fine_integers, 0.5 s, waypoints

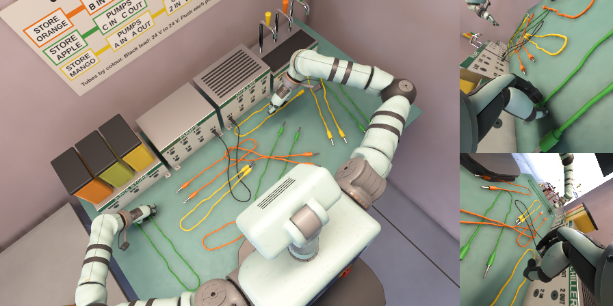R 446 -303 147, 12 1 -99, 1 100 1, 13, tips 15 22 91, 14 57 92, 5 37 62. L 489 290 13, 9 -2 -100, -1 100 -2, 19, tips 13 -24 104, 18 -55 105, 3 -56 106. Base. Camera 54 115 1104, 36 -17 -92, -64 -76 -10
44553,-30330,14733,123,30228,185,1289,1454,2164,9067,1430,5729,9160,544,3698,6179,48862,29024,1333,-225,30546,-247,1873,1277,-2384,10444,1781,-5481,10530,331,-5553,10564,0,0,0

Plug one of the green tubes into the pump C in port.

44536,-30337,14735,123,30228,190,1311,1426,2151,9075,1430,5794,9174,545,3700,6191,48832,29025,1204,-223,30535,-221,681,1252,-3021,10451,1779,-4980,10529,331,-4844,10578,2,6,1
